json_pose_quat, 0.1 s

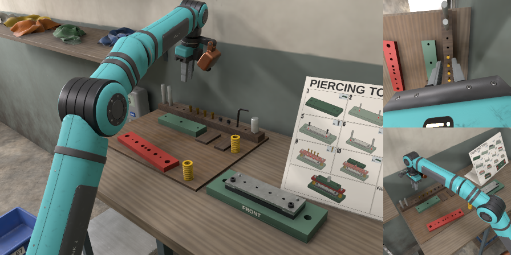R 977 42 168, 3 18 -98, 99 -16 0, 23. Base. Camera -111 -486 572, 81 39 -45, 40 -91 -6
{"arm": {"position": [0.977, 0.042, 0.168], "rotation": [0.060, -0.757, -0.646, -0.070], "gripper": 0.023}, "base": [0.000, 0.000, 0.000]}

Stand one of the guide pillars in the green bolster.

{"arm": {"position": [0.998, 0.100, 0.157], "rotation": [0.076, -0.767, -0.631, -0.090], "gripper": 0.027}}
